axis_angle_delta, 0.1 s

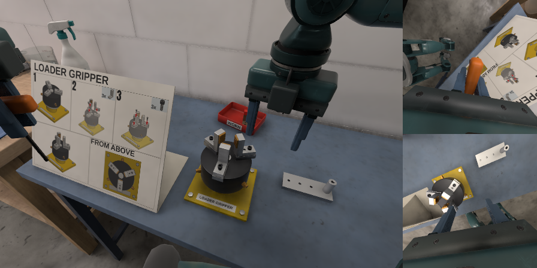R 347 -183 225, 1 -1 -100, -63 -78 0, 70. L 387 217 272, 0 -1 -100, 100 -3 0, 18. Base. Head -10 41. Camera 112 -14 456, 74 -13 -66, -17 -99 0

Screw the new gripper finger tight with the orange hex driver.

right position: 0.0 0.0 0.0; rotation: -0.12 -0.04 0.99 0.1
left position: 0.0 0.0 0.0; gripper: 0.0
base: -1.2 -1.5 -6.0
head: 0.1 -0.1
